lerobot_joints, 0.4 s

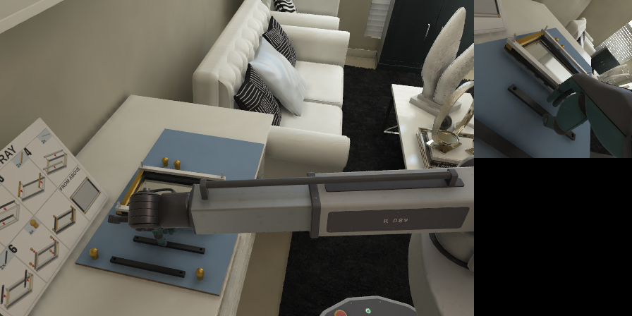R joints -16 84 214 -33 -91 98, 719 114 44, -4 2 -100, 14 -99 -3, 24, tips 15 28 122, 24 67 123, 7 67 123, -8 32 78, -18 32 70. Torso joints 614. Base. Camera 365 696 839, 22 -75 -63, -96 -29 2
{"j1.pos": -15.9, "j2.pos": 83.7, "j3.pos": 213.5, "j4.pos": -32.9, "j5.pos": -91.2, "j6.pos": 98.4, "grip.pos": 26, "thumb_x.pos": 15.3, "thumb_y.pos": 28.1, "thumb_z.pos": 122.3, "index_x.pos": 24.1, "index_y.pos": 67.3, "index_z.pos": 122.8, "middle_x.pos": 6.6, "middle_y.pos": 66.8, "middle_z.pos": 122.9, "ring_x.pos": -8.4, "ring_y.pos": 31.7, "ring_z.pos": 78.4, "little_x.pos": -18.2, "little_y.pos": 32.4, "little_z.pos": 70.2, "t1.pos": 614.2, "forward.pos": 0.0, "left.pos": 0.0, "turn_left.pos": 0.0}

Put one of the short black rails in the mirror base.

{"j1.pos": -16.3, "j2.pos": 82.1, "j3.pos": 213.8, "j4.pos": -32.9, "j5.pos": -90.3, "j6.pos": 99.5, "grip.pos": 26, "thumb_x.pos": 15.5, "thumb_y.pos": 28.1, "thumb_z.pos": 122.3, "index_x.pos": 24.2, "index_y.pos": 67.9, "index_z.pos": 122.7, "middle_x.pos": 6.5, "middle_y.pos": 66.2, "middle_z.pos": 122.7, "ring_x.pos": -8.4, "ring_y.pos": 31.6, "ring_z.pos": 78.1, "little_x.pos": -17.9, "little_y.pos": 32.4, "little_z.pos": 70.3, "t1.pos": 614.3, "forward.pos": -0.1, "left.pos": 0.0, "turn_left.pos": 0.0}
